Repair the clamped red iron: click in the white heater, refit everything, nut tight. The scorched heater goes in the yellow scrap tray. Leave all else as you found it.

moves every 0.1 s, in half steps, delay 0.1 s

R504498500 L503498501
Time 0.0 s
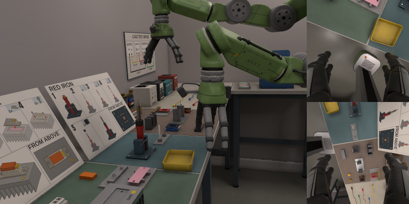C512 R510516532498600498411499545126t518426647i518574647m482574647r482426647e586471530 L536561421496600501498498600126t518574647i518426647m482426647r482574647e610523438

R504492500 L503492501
R504480500e498482501 L503480501e497482499
R504466500e498468501 L503468501e498470501
R504464500e498464501 L504464500e498464501
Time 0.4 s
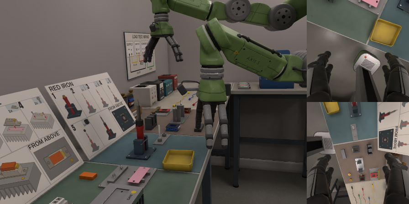C512 R510513532498600498411500545126t518426647i518574647m482574647r482426647e586470530 L535559421496600501498499600126t518574647i518426647m482426647r482574647e610521438

R504476500e498476501 L504474500e498476501
Re500488500
hold
hold
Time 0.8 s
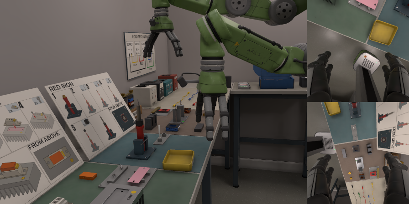C512 R510509532498600498411500545126t518426647i518574647m482574647r482426647e586464530 L536555421496600501498498600126t518574647i518426647m482426647r482574647e610516438

hold
hold
hold
R507498501
Le496516500
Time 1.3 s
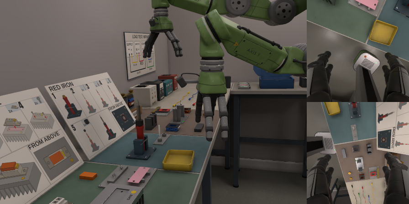C512 R510509532498600498411500545126t518426647i518574647m482574647r482426647e586464530 L536555421496600501498498600126t518574647i518426647m482426647r482574647e610516438

hold
hold
hold
hold
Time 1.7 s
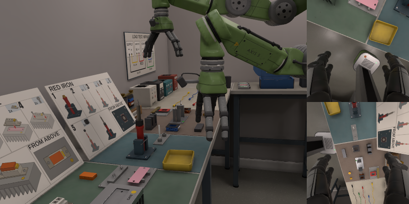C512 R510509532498600498411500545126t518426647i518574647m482574647r482426647e586464530 L536555421496600501498498600126t518574647i518426647m482426647r482574647e609517438

hold
B503506504
B508517511
Le496514500 B514530519
B519541525
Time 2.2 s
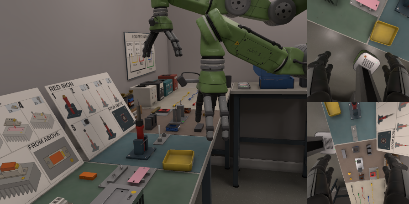C512 R508509530498600497410499544126t518426647i518574647m482574647r482426647e583464527 L535554419495600501496499600126t518574647i518426647m482426647r482574647e607517436

B522549530
B524553532
B524553533
B523550531
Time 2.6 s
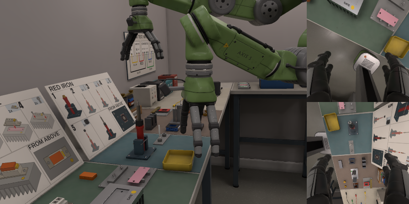C512 R485509503499600497407500536126t518426647i518574647m482574647r482426647e562464508 L521555395496600501488499599126t518574647i518426647m482426647r482574647e593518419

B520543527
B516534521
B510523514
B504511507
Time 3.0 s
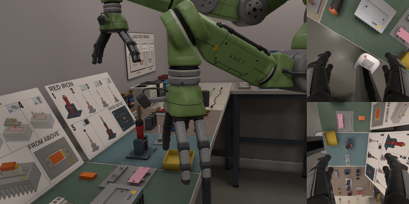C512 R467509477499600498404500529126t518426647i518574647m482574647r482426647e544465489 L512555372496600501481498598126t518574647i518426647m482426647r482574647e582518402

hold
hold
hold
hold
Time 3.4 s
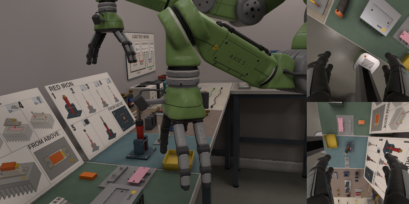C512 R466509474499600497404500528126t518426647i518574647m482574647r482426647e541465486 L512554369495600501479498598126t518574647i518426647m482426647r482574647e581518400

hold
hold
hold
R505496502
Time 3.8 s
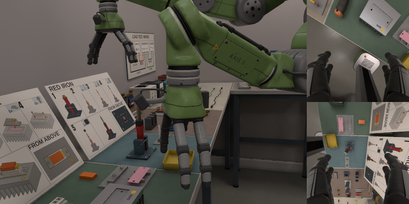C512 R465509474499600497404500528126t518426647i518574647m482574647r482426647e541464485 L511555369496600501479498598126t518574647i518426647m482426647r482574647e580518399

hold
hold
hold
hold
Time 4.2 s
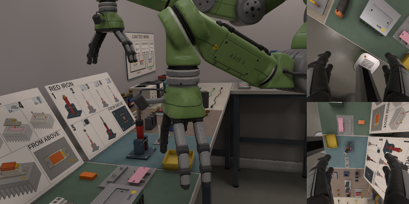C512 R466509474499600497404499528126t518426647i518574647m482574647r482426647e541464485 L512554370495600501479499598126t518574647i518426647m482426647r482574647e581518399

hold
hold
hold
R505498502
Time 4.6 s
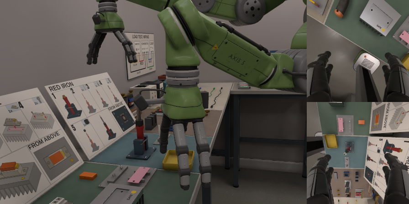C512 R465509473499600497404500528126t518426647i518574647m482574647r482426647e541464485 L511555369496600501479498598126t518574647i518426647m482426647r482574647e580518399

hold
hold
hold
R509502511501480502500t500505500i500495500m500495500r500505500 L488490518499506503500t500495500i500505500m500505500r500495500
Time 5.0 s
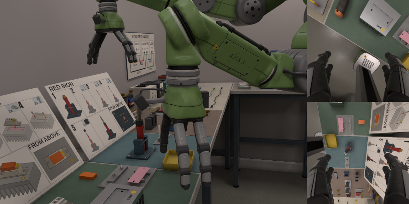C512 R466509474499600497404500528126t518426647i518574647m482574647r482426647e541464485 L511555369495600501479498598126t518574647i518426647m482426647r482574647e581518399

R516508524501458504500t500510500i500490500m500490500r500510500 L472482537498512505500t500489500i500511500m500511500r500489500
R524512538502438506500t500512500i500489500m500489500r500511500 L457472558497518508500t500488500i500512500m500512500r500488500
R527514545502428506500t500510500i500489500m500489500r500511500 L450466574497522510500t500490500i500511500m500511500r500489500
R528516547502422506500t500507500i500489500m500489500r500511500 L450462585498524512500t500493500i500511500m500511500r500489500
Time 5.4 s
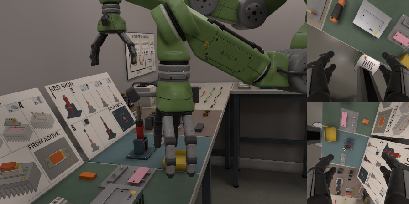C512 R467510477497600498400497502113t518436647i518564647m482564647r482436647e544467488 L506552376493600500487500599112t518564647i518436647m482436647r482564647e579517399

R528516547505420507500t500505500i500489500m500489500r500511500 L453460588500524511500t500495500i500511500m500511500r500489500
R529516544507418506500t500505500i500489500m500489500r500511500 L459462590500524511500t500495500i500511500m500511500r500489500
R530516542507418506500t500506500i500489500m500489500r500511500 L464464592500524511500t500494500i500511500m500511500r500489500
R530516542507420506500t500507499i500489495m500489495r500511495e532524520 L469464594502522510500t500493500i500511500m500511500r500489500
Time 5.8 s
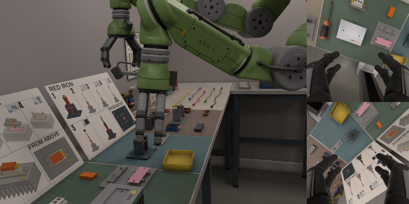C512 R472514487493600498415493448092t518444647i518552647m482552647r482448647e552472492 L495544394486599500504501600091t518556647i518449647m482449647r482551647e573516401

R532516541509420505500t500508500i500489491m500489491r500511491e529530519 L474462597502522510500t500492500i500510500m500510500r500490500
R532516541510420504500t500509499i500488485m500488485r500512485 L480462601502522510500t500491500i500505500m500505500r500495500
R531516539510420504500t500509496i500489488m500489488r500511488 L485464601504522511500t500491500i500504500m500504500r500496500
R531516539510420504500t500509492i500489492m500489492r500511492 L491464601504522511500t500491500
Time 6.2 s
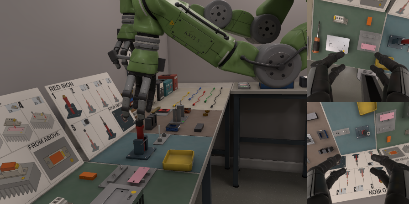C512 R478518495489599499458494409068t518453647i518536638m482536638r482464638e559477496 L488537414479598502520502598071t518547647i518460647m482460647r482540647e568514404

R533516539510420504500t500509489i500490497m500490497r500510497 L497464600504522509500t500491499i500520497m500520497r500480497
R533514539513420506500t500511488i500490499m500490499r500510499 L504464600506522509500t500499500i500501500m500501500r500499500
R534514536515420505500t500510492i500490500m500490500r500510500 L508464600506522509500t500500499
R533514534515420505500t500508495i500495500m500495500r500505500 L513464596506520509500t500501500
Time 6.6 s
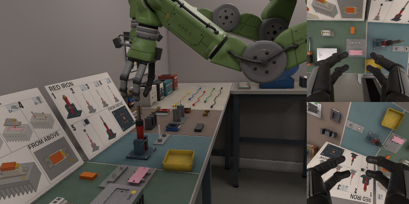C512 R484521504486599499514501401042t518466635i518524631m482524631r482476631e567480499 L487530435474596509535501594050t518537646i518471646m482471646r482529646e565512410

R535516533514420503500t500506499i500495500m500495500r500505500 L514468589505518507500
R535516533516420502500t500505500e523556510 L514476572504514505500e511458511
R534516531519420503500t500507500i500498500m500498500r500502500e521564509 L512482551504512505500e515458505
R535516529519420503500t500507500e528548506 L509488527
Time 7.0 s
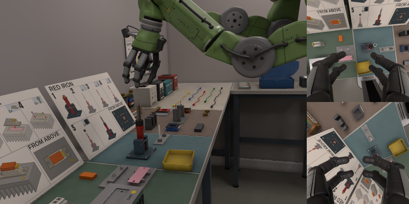C512 R490524511483599501565512425026t518475631i518517631m482517631r482483631e574486501 L489524453471595514547501589059t518538646i518463647m482463647r482537647e564508415

R535514529518420501500t500506500
R535514529520422501500t500502499i500497499m500497499r500503499
R535514529520422501500t500505496i500490495m500490495r500510495 L501500497
R536514526520420501500t500501500i500501500m500501500r500499500
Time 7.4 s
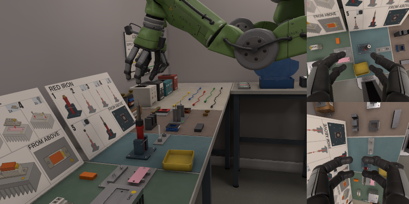C512 R498528518479598504596521481017t518482630i518515630m482515630r482485630e584493503 L489522457470594516549500587059t518538646i518462647m482462647r482538647e565505415

R536514526522420500500i500503501m500503501r500497501
R538514526523422499500
R538514524523422499500
R537516522523422499500
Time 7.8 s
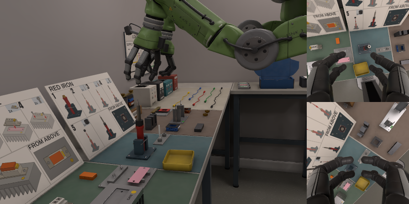C512 R505531524476597506590520539017t518484631i518516630m482516630r482484630e592496503 L489522457470594517549500587059t518538646i518462647m482462647r482538647e565505415

R537516522523424499500
R537514522525424497500
R536512520525428497500
R530510516520440496500
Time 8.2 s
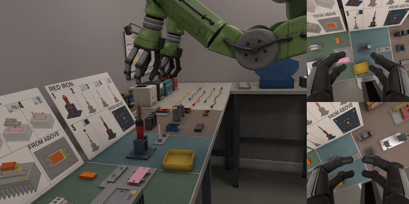C512 R511534528473596508561511578017t518483631i518516630m482516630r482484630e598500502 L489522457470594517549500587059t518538646i518462647m482462647r482538647e565505415

R523508510514456498500
R513504506508476499500
hold
hold
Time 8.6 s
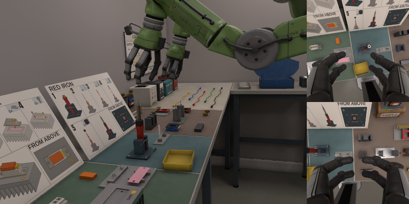C512 R516536531471595509532500595017t518483631i518516630m482516630r482484630e603502501 L489522457470594517549500587059t518538646i518462647m482462647r482538647e565505415

hold
hold
hold
hold
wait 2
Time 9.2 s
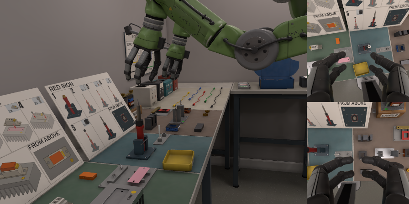C512 R516536531472595510532500595017t518483631i518516630m482516630r482484630e602502501 L489522457470594517549500587059t518538646i518462647m482462647r482538647e565505415

R504498499 L503498497
hold
hold
hold
R501498497 L498512516495510493500t500495500i500506500m500506500r500494500
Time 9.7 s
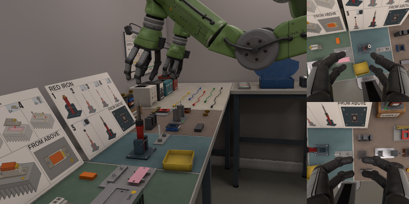C512 R516536531472595510532500595017t518483631i518516630m482516630r482484630e603502501 L490522457470594517549500587059t518538646i518462647m482462647r482538647e565505415

L491528536488520486500t500489500i500511500m500511500r500489500
L484544556481530480500t500488500i500512500m500512500r500488500
L479554567479536474500t500488500i500512500m500512500r500488500
L480562564480536476500t500494499i500509498m500509498r500491498
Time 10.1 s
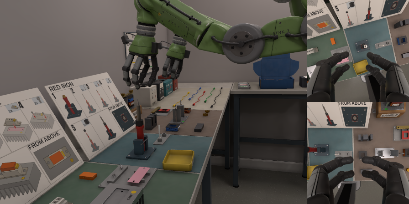C512 R516535530472595510532500595017t518483631i518516630m482516630r482484630e603502501 L487529465483598511562502578039t518527647i518472647m482472647r482528647e559502420

L485566554483534479500t500480493i500530488m500530488r500470488
L493570531488526487500t500499500i500503499m500503499r500497499
L499568513495518493500t500485495i500520492m500520492r500480492
L503570501499514498500t500508504i500487506m500487506r500513506
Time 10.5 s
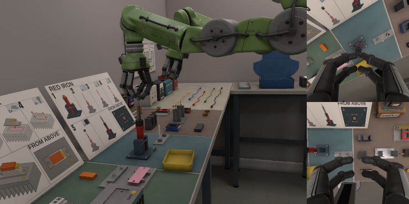C512 R516536531472595510532500595017t518483631i518516630m482516630r482484630e603502501 L484544474499600501578501563009t518515644i518490642m482490642r482510642e548497430

L503568497499512498500
L503562497i500486505r500514505
L500550500500504500500
L500542500t500501500m500498500
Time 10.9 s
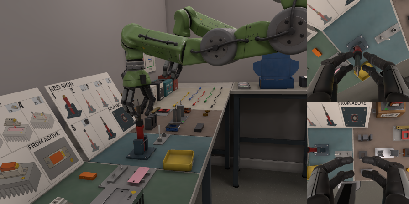C512 R516535530472595510532500595017t518483631i518516630m482516630r482484630e603502501 L485557474500600500582500558024t518520647i518481646m482480647r482520647e547503430

L502532499
L503518497
hold
hold
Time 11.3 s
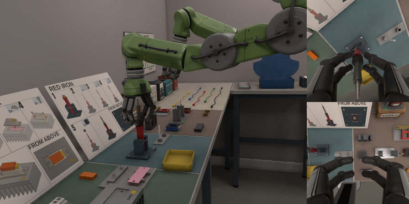C512 R516536531472595510532500595017t518483631i518516630m482516630r482484630e603502501 L485563474500600500582500557025t518521647i518479646m482479647r482521647e548506430

L502498499
hold
hold
L500500500t500495500i500505500m500505500r500495500
hold
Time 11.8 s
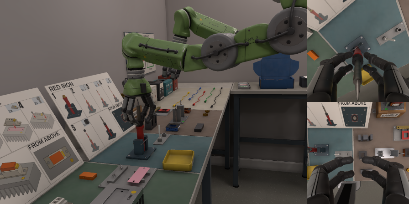C512 R516536531472595510532500595017t518483631i518516630m482516630r482484630e603502501 L485563474500600500582500557025t518521647i518479646m482479647r482521647e548506430

L502500499500498500500t500495500m500505500r500495500
Lt500495500i500505500m500505500r500495500
Lt500495500i500505500m500505500r500495500
L501498497500498500500t500495500m500505500r500495500
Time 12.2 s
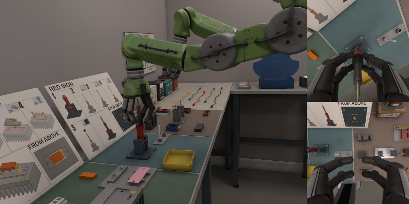C512 R516536531472595510532500595017t518483631i518516630m482516630r482484630e603502501 L485563474500600500582500558014t518515647i518484646m482485647r482516647e547506430

L501498497500496500500t500495500i500505500m500505500r500494500
L502498499501492502500t500495500i500505500m500505500r500495500
L502500499501478502500t500500499i500505500m500505500r500494500
L501500497500458500500i500506500m500501500r500494500
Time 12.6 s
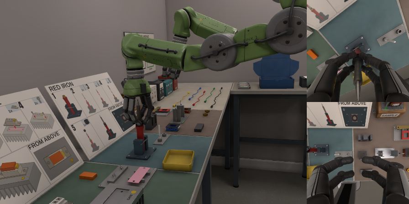C512 R516536531472595510532500595017t518483631i518516630m482516630r482484630e603502501 L484563475500600500580500560004t518510647i518489647m482490647r482510647e548506430

L501498497500430500500t500498499i500502499m500503499r500498499
R502498499 L502498499500406500500t500493498i500506497m500507496r500494496
L502500499500394500500t500490497i500510494m500512494r500489494
L502498499500392500500t500490496i500512494m500514494r500487494
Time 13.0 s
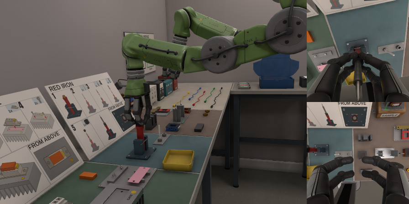C512 R516536531472595510532500595017t518483631i518516630m482516630r482484630e603502501 L484563474500600500545500589000t519509646i518492647m482492647r482507647e547508430

L502496499500390500500
L501496497500390500500m500512495
L501496497500390500500
L502498499500392500500r500488494
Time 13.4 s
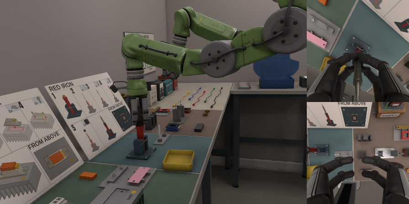C512 R516535531472595510532500595017t518483631i518516630m482516630r482484630e603502501 L484563474500600500469500595000t519506646i518494646m482494646r482506646e547511430

L502498499500392500500
L502498499498392501500
L502498499498390501500
L501498497500390500500
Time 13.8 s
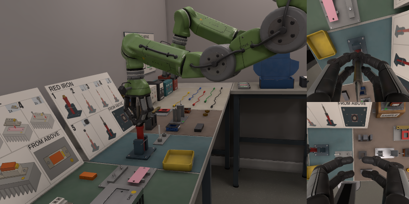C512 R516535531472595510532500595017t518483631i518516630m482516630r482484630e603502501 L484563475500600500407500537000t519506645i518493646m482494646r482506646e547514431

L503496497500392500500
L501496497500392500500
L502498499500390500500
L503498497500390500500
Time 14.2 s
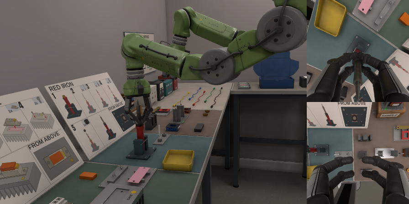C512 R516536531472595510532500595017t518483631i518516630m482516630r482484630e603502501 L484563475500600500404500471000t519506646i518493646m482494646r482506646e546516431

L504496499500392500500
L502498499500392500500
L502498499500392500500
L503496497500390500500
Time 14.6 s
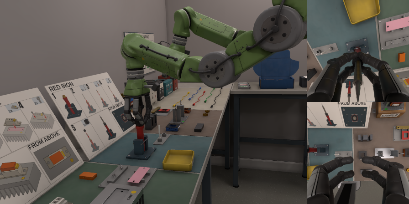C512 R516535531472595510532500595017t518483631i518516630m482516630r482484630e603502501 L484563475500600500452500412000t519506645i518493646m482494646r482506646e546518431

L503498497500390500500
L502498499500390500500
L502496499500392500500
L503498497500392500500
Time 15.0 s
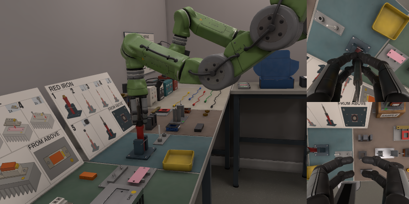C512 R516535531472595510532500595017t518483631i518516630m482516630r482484630e603502501 L484563475500600500528500404000t519506645i518493646m482494646r482506646e546519431

Re496502501 L502498499500390500500e498494501
L502496499500390500500
L504498499500392500500
L504498499500398500500
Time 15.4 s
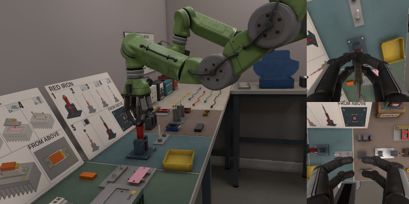C512 R516535531472595510532500595017t518483631i518516630m482516630r482484630e603502501 L484563474500600500592500460000t519506645i518493646m482494646r482506646e546519431

L502496499500434500500
L502498499500474500500
hold
hold
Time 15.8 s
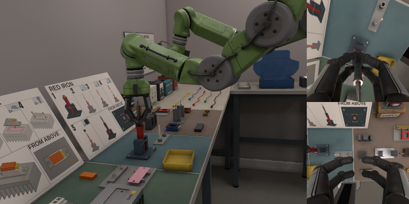C512 R516535531472595510532500595017t518483631i518516630m482516630r482484630e603502501 L484563474500600500600500498000t519506645i518493646m482494646r482506646e545520431

L501498497500504500500
L501498497500510500500t499497498i500506496m500506496r500494496
L502498499501526502500t499505500i500497499m500497499r500503499
L504498499501544502500t499510501i500491501m500490501r500509501
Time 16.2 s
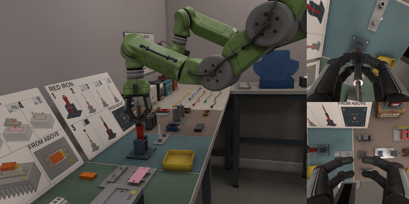C512 R516535531472595510532500595017t518483631i518516630m482516630r482484630e603502501 L484563474500600500600500495000t519506645i518493646m482494646r482506646e545520431

L504496499500570500500t500511501i500490501m500489501r500510501
L502496499500594500500t500510502i500491502m500489502r500510502
L502498499500606500500t500503501i500495501r500505501
L501500497500610500500i500499500m500498500r500501500
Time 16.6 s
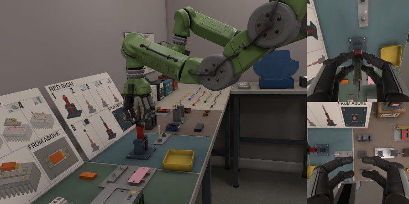C512 R516535531472595510532500595017t518483631i518516630m482516630r482484630e603502501 L485563475500600500587500450017t518517646i518484646m482484646r482516647e546519431

L501500497500610500500m500501500
L501498497500608500500i500501500
L501498497500608500500r500499500
L502498499500608500500
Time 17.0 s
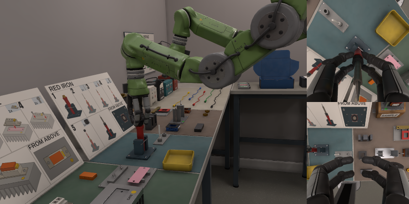C512 R516535531472595510532500595017t518483631i518516630m482516630r482484630e603502501 L484563474500600500518500402018t518517647i518483647m482483647r482517647e546518431

L504498499500608500500
L504498499500610500500
L502498499500610500500
L502500499500608500500
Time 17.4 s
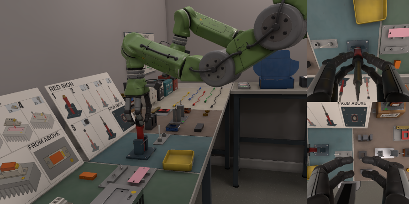C512 R516535531472595510532500595017t518483631i518516630m482516630r482484630e603502501 L485563474500600500452500413018t518517647i518483647m482483647r482516647e546517431

L502500499500608500500
L501498497500608500500
L501498497500608500500
L501498497500610500500
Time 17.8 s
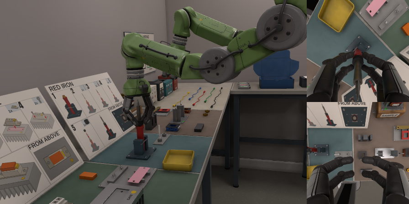C512 R516535531472595510532500595017t518483631i518516630m482516630r482484630e603502501 L484563475500600500404500472018t518517647i518483647m482483647r482516647e546515431

L502498499501610502500
L504498499500608500500
L504498499500608500500
L502498499500608500500
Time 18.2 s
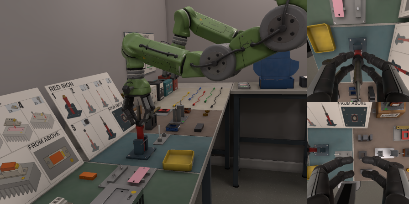C512 R516535531472595510532500595017t518483631i518516630m482516630r482484630e603502501 L485563474500600500412500547018t518517647i518483647m482483647r482516647e547513431

L501500497500610500500
L501498497500608500500
L501498497502608499500
L502498499502608499500
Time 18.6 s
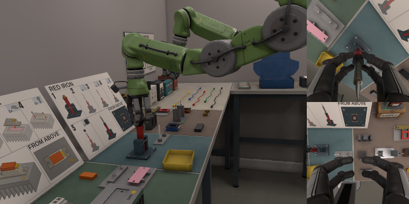C512 R516535531472595510532500595017t518483631i518516630m482516630r482484630e603502501 L484563474500600499480501598018t518517647i518483647m482483647r482516647e547509430

L502500499500610500500
L502498499500610500500
L502498499500608500500
L501498497500600500500
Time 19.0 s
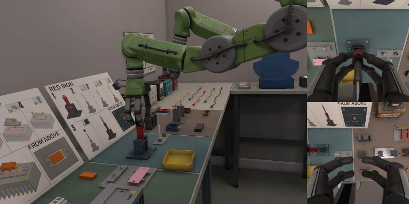C512 R516535531472595510532500595017t518483631i518516630m482516630r482484630e603502501 L484563475500600500555500584018t518517647i518483647m482483647r482516647e547506430

L503498497500566500500
hold
L502498499
hold
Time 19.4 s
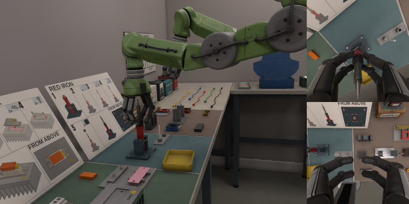C512 R516535531472595510532500595017t518483631i518516630m482516630r482484630e603502501 L485563474500600499582500557018t518517647i518483647m482483647r482516647e548505430

Lt500496500i500503500m500503500r500497500
Lt500494500i500506500m500505500r500495500
Lt500494500m500505500r500495500
L503498497502498499500t500494500i500506500m500505500r500494500
L503498497502496499500t500494500i500506500m500505500r500494500
